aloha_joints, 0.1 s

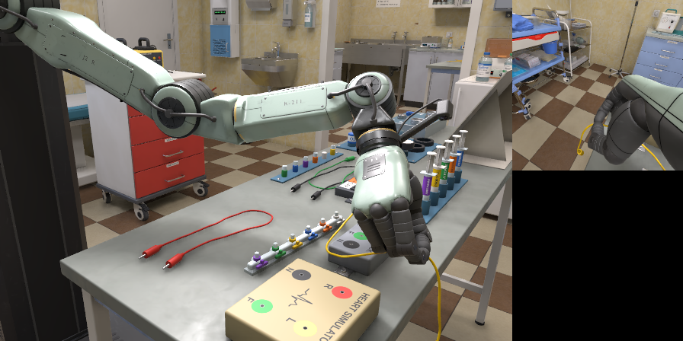R joints -25 57 46 -44 -85 109, 871 195 74, 48 8 -87, 21 -98 2, 0, tips 23 45 129, 25 61 131, 8 54 76, -13 52 67. Torso joints 498. Base. Camera 1053 -318 375, -66 68 -33, 72 70 1
[-0.430, 0.995, 0.800, -0.761, -1.482, 1.905, 0.00, 0.023, 0.045, 0.129, 0.025, 0.061, 0.131, 0.008, 0.054, 0.076, -0.013, 0.052, 0.067, 0.498, 0.000, 0.000, 0.000]

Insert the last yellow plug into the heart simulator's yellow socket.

[-0.423, 0.991, 0.888, -0.750, -1.509, 1.849, 0.00, 0.023, 0.052, 0.126, 0.026, 0.054, 0.127, 0.008, 0.053, 0.076, -0.013, 0.052, 0.067, 0.498, 0.000, 0.000, 0.000]
